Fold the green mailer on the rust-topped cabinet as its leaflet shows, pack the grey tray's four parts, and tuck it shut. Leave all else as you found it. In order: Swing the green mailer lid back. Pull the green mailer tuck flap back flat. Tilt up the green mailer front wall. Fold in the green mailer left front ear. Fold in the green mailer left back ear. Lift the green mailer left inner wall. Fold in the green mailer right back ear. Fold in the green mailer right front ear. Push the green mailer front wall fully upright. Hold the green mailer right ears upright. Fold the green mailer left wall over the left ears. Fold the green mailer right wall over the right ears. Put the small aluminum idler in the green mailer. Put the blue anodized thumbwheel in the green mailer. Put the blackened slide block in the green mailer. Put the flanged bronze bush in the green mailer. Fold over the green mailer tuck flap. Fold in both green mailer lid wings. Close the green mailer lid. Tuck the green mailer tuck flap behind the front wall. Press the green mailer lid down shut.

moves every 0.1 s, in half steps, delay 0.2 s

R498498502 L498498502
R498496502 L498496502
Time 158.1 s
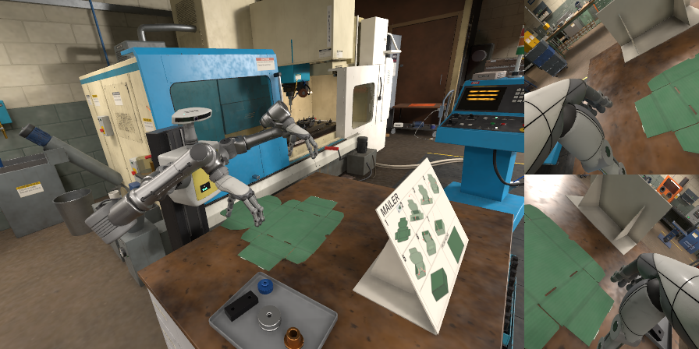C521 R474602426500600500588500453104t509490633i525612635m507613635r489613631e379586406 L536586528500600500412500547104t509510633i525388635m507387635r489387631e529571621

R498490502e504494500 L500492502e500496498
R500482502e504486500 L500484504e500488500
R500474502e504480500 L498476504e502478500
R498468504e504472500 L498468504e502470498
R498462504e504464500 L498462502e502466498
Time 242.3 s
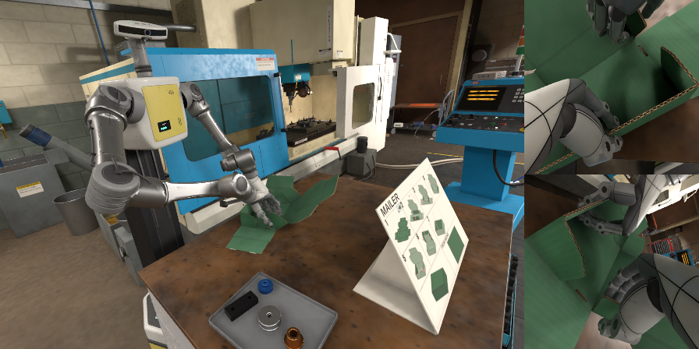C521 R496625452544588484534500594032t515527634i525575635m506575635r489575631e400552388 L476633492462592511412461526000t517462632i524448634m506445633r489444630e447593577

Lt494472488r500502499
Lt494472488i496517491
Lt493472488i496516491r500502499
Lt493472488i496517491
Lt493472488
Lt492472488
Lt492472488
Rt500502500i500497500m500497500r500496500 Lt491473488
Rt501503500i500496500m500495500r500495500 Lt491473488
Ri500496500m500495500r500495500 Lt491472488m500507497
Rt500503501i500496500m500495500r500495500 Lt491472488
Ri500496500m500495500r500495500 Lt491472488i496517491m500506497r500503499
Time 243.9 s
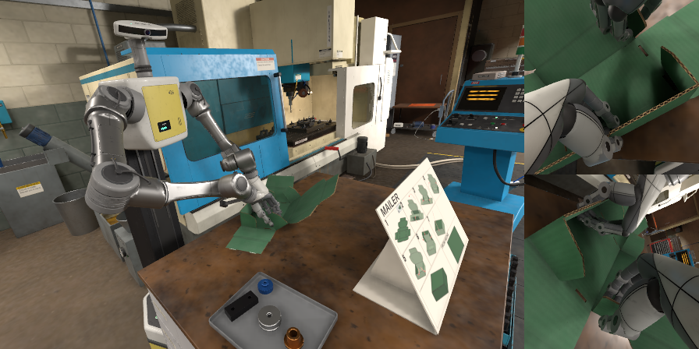C521 R496625452544588484534500594019t515532634i525567635m506565635r489565631e400552388 L476633492462592511412461526000t517462632i525448634m507445633r489445630e447593577

Rt501505500i500495500m500495500r500495500 Lt491472488r500503498
Rt501505500i500495500m500495500r500495500 Lt491472488i496516492
Rt501505500i500495500m500496500 Lt491472488i497517491
Rt500501500i500495500m500499500 Lt491472488
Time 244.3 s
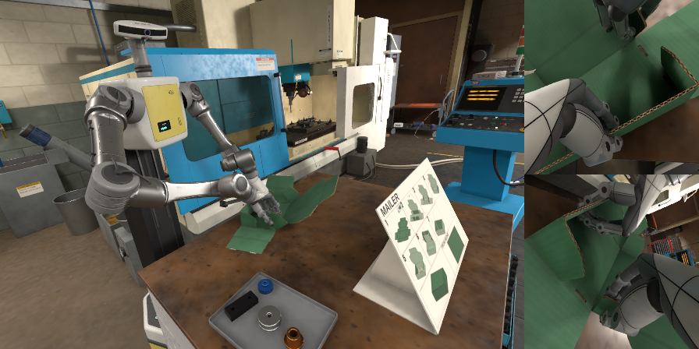C521 R496625452544588484534500594007t516538634i525561635m506559636r489559632e400552388 L476633492462592511412461526000t517462632i523448634m507445633r489445630e447593577

Rt501507498i499498499m500498499r500498499 Lt491472488
Rt502517494i498493497m500495497r500497499 Lt491472488
Rt503527488i497489494m500492495r500496498 Lt491472488m499505497
Rt503527488i498488494m499491495r500495498 Lt491472488
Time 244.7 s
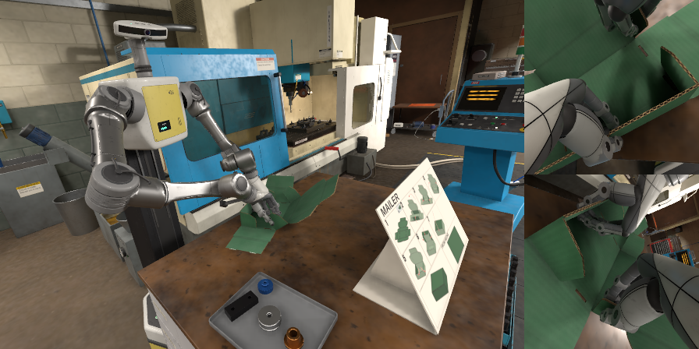C521 R496625452544588484534500594001t517539635i525557636m506557636r489556632e400552388 L476633492462592511412461526000t517462632i523448634m507445633r489446629e447593577

Rt503527488i498487494m499490495 Lt491472488
Rt502526488 Lt491472488i497516492
Rt502526488 Lt491472488
Rt502526488 Lt491472488
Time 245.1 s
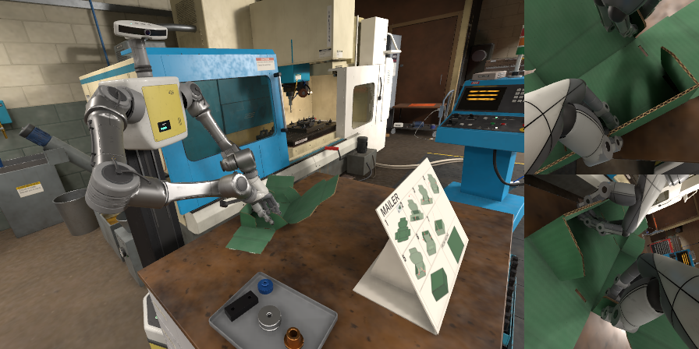C521 R496625453544588484534500594000t517542634i524556634m506557635r488556632e400552388 L476633492462592511412461526000t517462632i523448634m506445633r489446629e447593577

R494500504500500498500t502526488 Lt491472488i496515493
R488502506498500494500t502526488 Lt491472488
R484506508498502492500t502526488r501494497 Lt491472488i496513494
R482508510496502490500t502526489 Lt491472488i495510495
R482510510496500490500t502526488r500495498 Lt491472487i495509495m500505498
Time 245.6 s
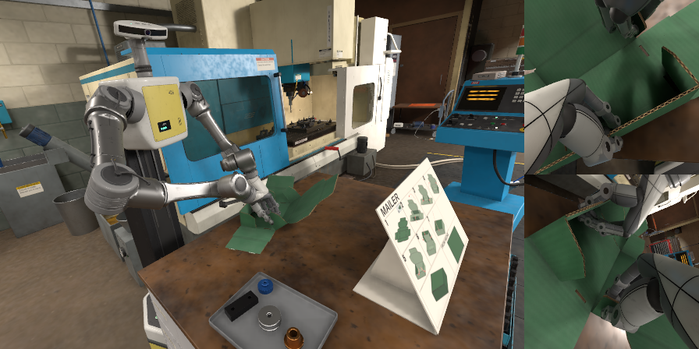C521 R496625453546587484534500594000t517543634i524556635m507556635r488556632e399554388 L476633492462592511412461526000t517463632i527449634m506445633r489446629e447593577

R482512510498500492500t502526488r500497499 Lt491472488i495512494
R482514510498502492500t502527489i498488495 Lt491472488i496514493
R482516508496502492500t502527488 Lt491472488i497516492m499505498
R484518508496502492500t502527488r500496498 Lt491472488i497518491
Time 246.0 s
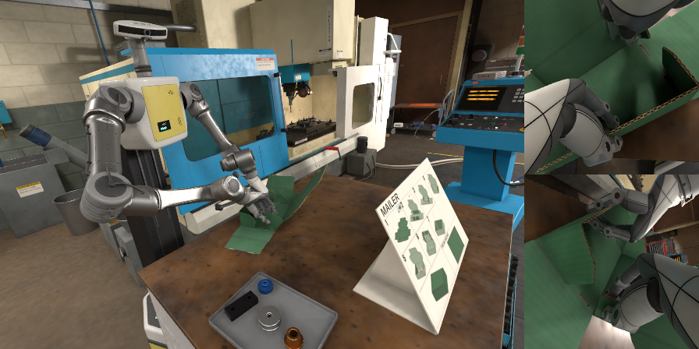C521 R493626454552583481534500594000t517542634i524556635m507555635r489555631e392560390 L476633492462592511412461526000t517462632i524448634m507445633r489445629e447593577

R486520508498500492500t502527488m499492496 Lt491472488i497517492
R486520508498500490500t502527488 Lt491472487i496515492
R488520506496502488500t502527488r500498499 Lt491472488i496514493
R490518504494502486500t502527488m499492497 Lt491472487i496513493
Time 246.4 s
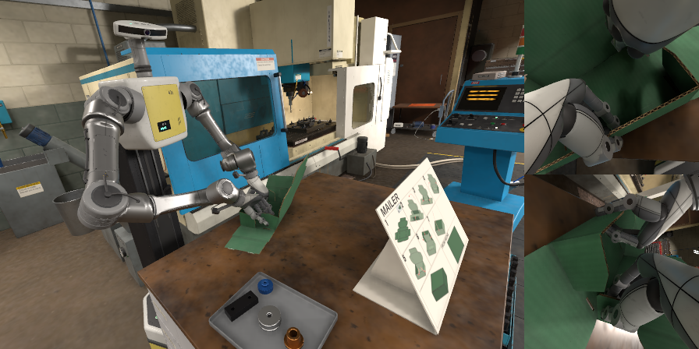C521 R491628456558579479534500594000t517542634i525556635m507555634r489555630e386567393 L476633492462592511412461526000t517463632i525448634m506445634r489445629e447593577

R492514502492500482500t502527488 Lt491472487i496512494
R494510502492500478500t502527488i497488494 Lt491472487i496513493
R496510502492502476500t502527488 Lt491472488i495511495
R496508500492502476500t502526488 Lt491471488i494507497
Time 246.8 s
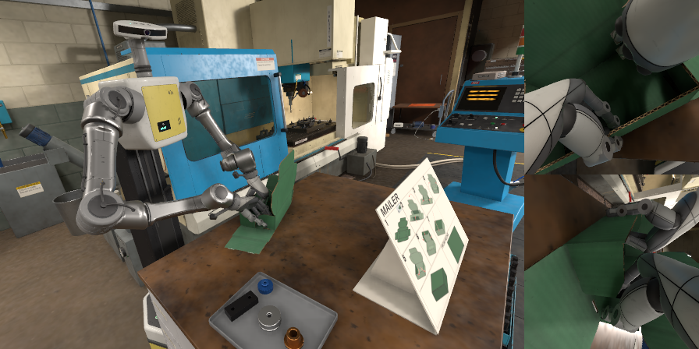C521 R489630456566571476534500594000t517542634i525556635m506555635r489555630e378575398 L476633492462592511412461526000t517463632i526448634m506445634r489445629e447593577

R496508500490500476500t501526488 Lt491472488i495512494
R498506500492500480500t501526488r500496498 Lt491472488i496516492
Rt501526488m500491495 Lt491472488i498520489
Rt501526489 Lt491472488i499521488
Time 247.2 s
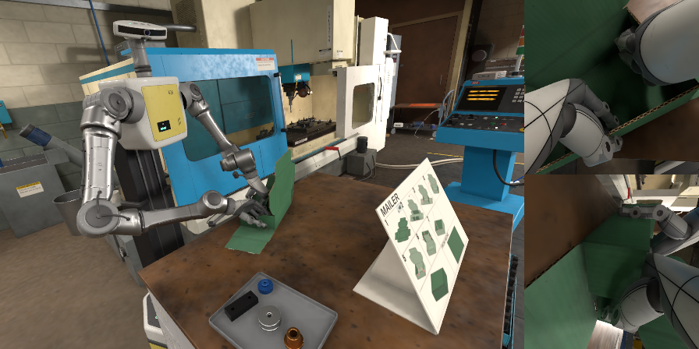C521 R489630457577557472534499594000t517543634i525556635m506556636r489556631e368585407 L476633492462592511412461526000t517462632i522447635m506445634r489445629e447593577

Rt501526489 Lt491472488i497517491
Rt501526489 Lt491472488i497516492
Rt501526489 Lt495485495i499508496m500503499r500501499
Rt501526489 Lt500501500i500501500m500501500r500501500
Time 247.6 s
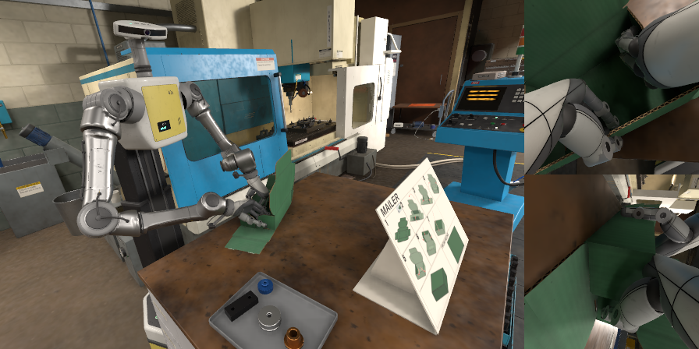C521 R489630457579555472534499594000t517543634i525556635m506556636r489556631e366586409 L476633492462592511412461526000t517463632i524448634m506445634r489445629e447593577

Rt501526489 Li500500499m500499500r500499500
Rt501526489m499490495 Li499499500
Rt501526489 Lt500499500i500499500m500498500r500498500
Rt501526488 Lt500500499i500499500m500498500r500498500
R500504500t500526488 Lt499504500i500494500m500494500r500495500
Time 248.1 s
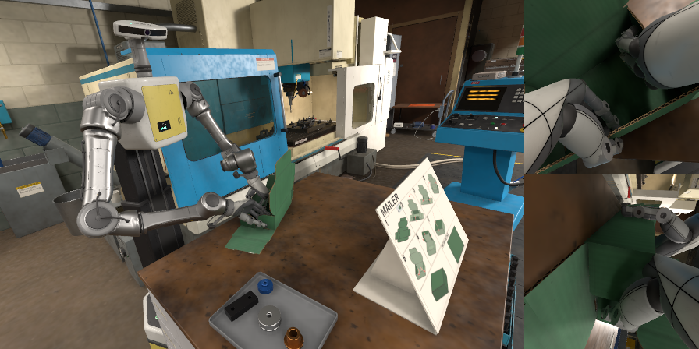C521 R489630457579555472534499594000t517543634i525556635m506556636r489556631e366586409 L476633492462592511412460526003t516465632i524447634m506444634r489445629e447593577

Rt500526489i497488495 Lt498510501i501484500m500487501r500487501
Rt500526489 Lt498513502i502473501m500486501r500486502
Rt500526488 Lt498512501i501474500m500478502r500488501
Rt500525488i498487494m500490494 Lt498511500i501468500m500473502r500487501
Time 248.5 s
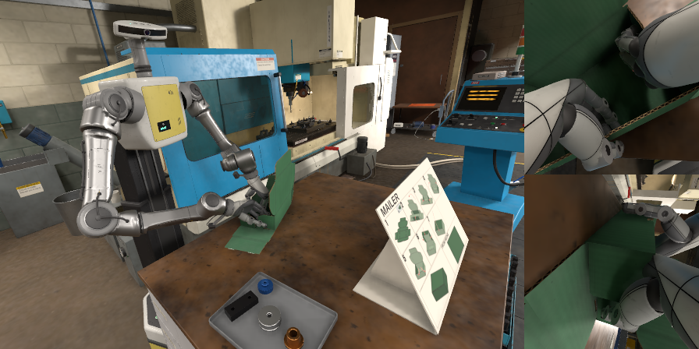C521 R489630457579555472534500594000t517543634i524557635m506556636r489556631e366586409 L476633492461591511412460526016t515472633i524440633m506439632r489434630e447593577

Rt500525488 Lt498511500i500466500m500472502r500488501
Rt500525488 Li501471500m500472503r500487501
Rt500526489i498488495r500497499 Lt499503500i501474500m500476502r500486500
Rt500526489 Lt500499501i502476501m501477503r500487500
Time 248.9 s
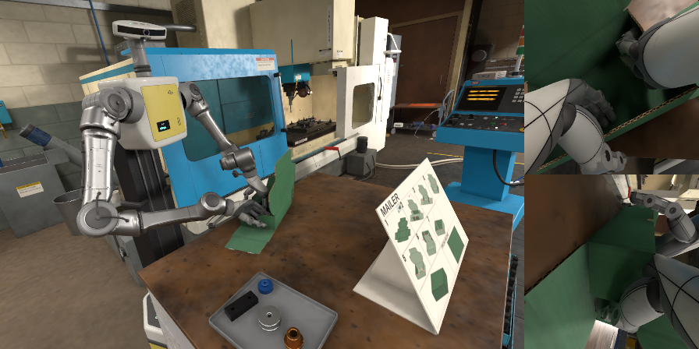C521 R489630456579555472534500594000t517543634i525556635m506556635r489556631e366586409 L476631492462592511412460526050t513486633i523420631m506420632r489420631e447593576

Rt499526489 Lm501478503r500488500
Rt499526489r500496498 Lt500497500i502479502
Rt499526489 Lm501481504
Rt499526489 L504516504500502504500i503479502m501481504
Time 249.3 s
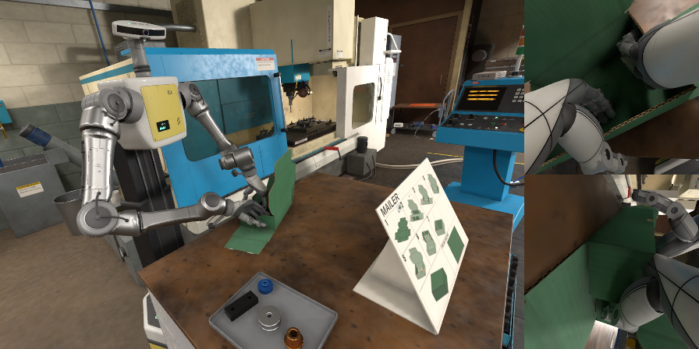C521 R489630456579555472534500594000t517542634i526556635m506556635r489556631e367586409 L476630492463592511412461526057t512487634i524414631m506414632r489412630e447593576

Rt499526488r500497499 L500512506500504502500i503477502r499495501
Rt499526488 L498508506500506500500i503478501r499497501
Rt499526489 L498502506500508498500i503480500m500483503r500502501
Rt499526489r500496498 L498498506500510498500r501506500
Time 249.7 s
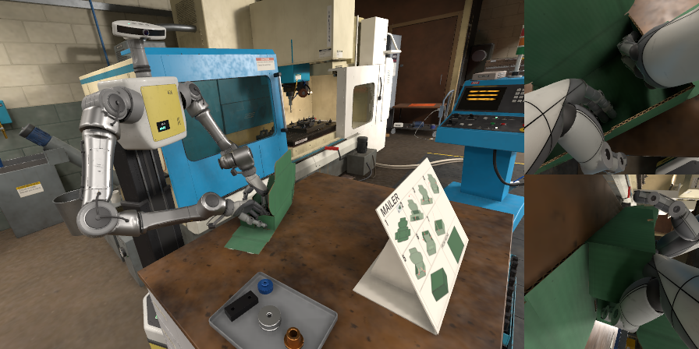C521 R489630456579555472534499594000t517542634i526556635m506556635r488556631e367586409 L475630493464593511411463528057t513485634i524413635m507411635r488406631e447593577

Rt499526489 L496494506500510498500i502487499m500490502r501507500
Rt499526489 L494474506496506490500i501495500m500494501
Rt499526488 L492440508490502478500i499507501m500498500
Rt499526488 L490416508486502470500i498516501m500510499e508494520
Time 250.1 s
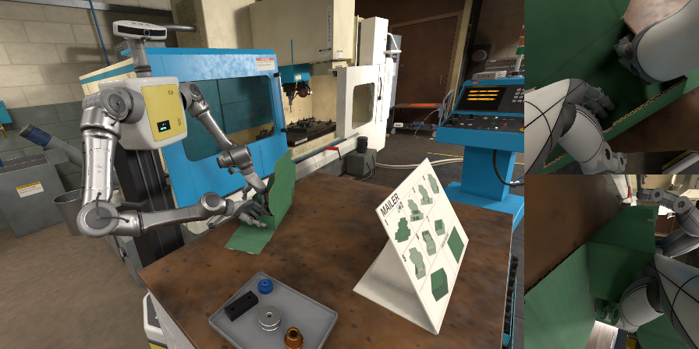C521 R489630457579555472534499594000t517542634i526556635m506556635r488555631e366586409 L475628493469594512412466534071t513485634i527395635m507400638r489412632e448593579

Rt499526489 L490414508486506468500i498515500m500513498e516490520
Rt499526489 L500430510490514476500m500511498
Rt499526489 L514456514494528488500m500506499
Rt499526489 L522474518496538496500i500501500
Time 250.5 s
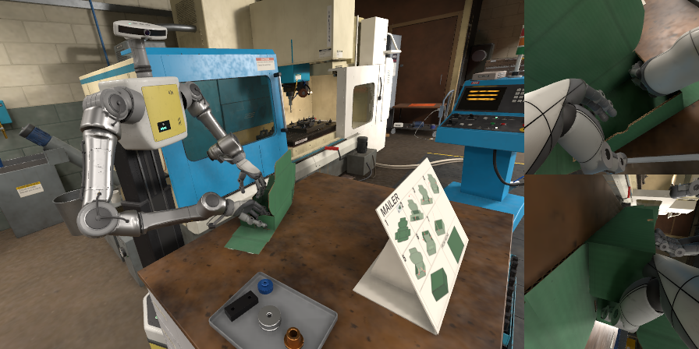C521 R489630457579555472534499594000t517543634i526556635m506556635r488555631e366586409 L474612494490599504408489539058t513485634i525412636m507410636r489413632e449592584

Rt499526489r501497499 L524480520498540500500i500501500
Rt498526488 L524478520498540500500
Rt498526488 L524478520496540498500
Rt498526488 L524480520496540498500
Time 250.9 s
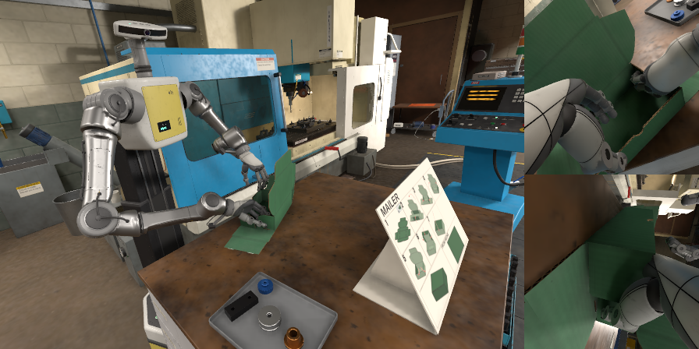C521 R489630457579555472534499594000t517542634i526556635m506556635r489556631e366586409 L479606498494600504421493561055t513485634i525414636m507414636r489413632e456587593

Rt498526489 L524480520496538500500
Rt498526489 L526478520496538500500
Rt498526489 L524478520496540500500
Rt498526488 L524478520498540498500
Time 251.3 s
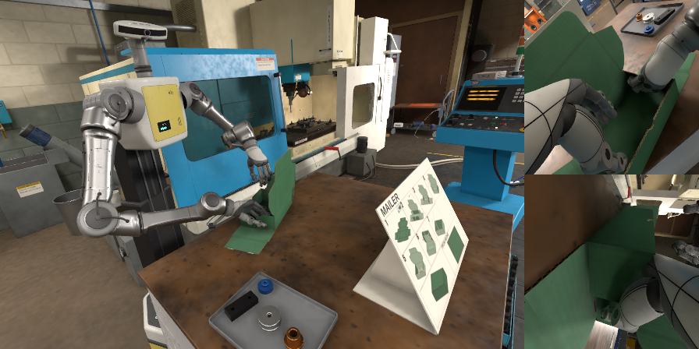C521 R489630457579555472534499594000t517543634i526556635m506556635r489556631e366586409 L484603501496600503439495579055t513485634i525414636m507414636r489413632e463579603

Rt498526488 L524478520498540498500
Rt498526488 L526478520496540500500
Rt498526489 L526480520496538500500
Rt498526489 L526480518496538500500
